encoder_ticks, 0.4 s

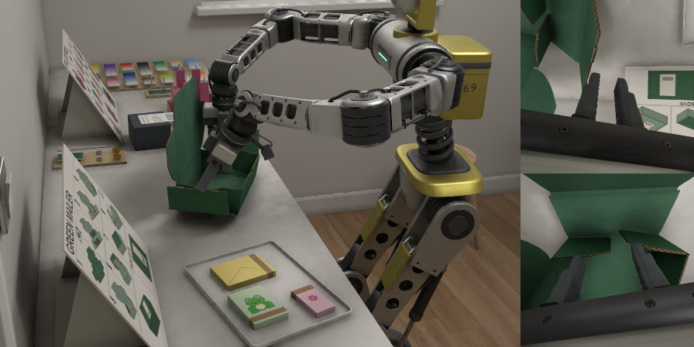R joints 90 31 -104 88 90 -76 -28, 484 -137 80, 1 0 -100, -100 8 -1, 57. L joints 92 49 -101 104 65 -60 51, 544 199 141, 50 -9 -86, 19 98 1, 20. Torso joints 410. Base. Camera 553 1552 792, -9 -90 -42, -100 9 1
3072,2403,863,3052,3072,1187,1728,57,3099,2610,895,3228,2790,1368,2632,20,410,0,0,2048

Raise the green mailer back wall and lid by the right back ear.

3061,2400,858,3045,3072,1193,1724,57,3091,2610,898,3218,2782,1371,2644,20,412,0,0,2048
